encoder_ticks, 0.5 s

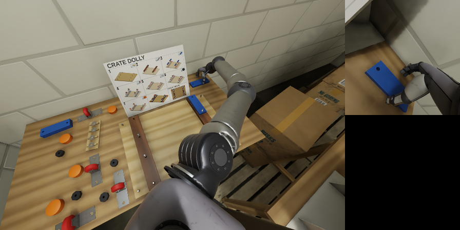R joints 122 100 46 50 -70 -43 -27, 315 -711 37, 0 0 -100, 86 -51 0, 65, tips 13 0 105, 20 77 105, 5 78 105, -9 34 56. Torso joints 735. Base. Head -54 57. Camera 90 -60 594, 32 -44 -84, -81 -58 0
3434,3182,2574,2612,1251,1560,1746,65,13,0,105,20,77,105,5,78,105,-9,34,56,735,0,0,2048,1430,2700

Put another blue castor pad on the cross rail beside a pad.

3430,3189,2585,2622,1238,1559,1753,65,13,0,105,20,77,105,5,78,105,-9,34,56,735,0,0,2048,1431,2699
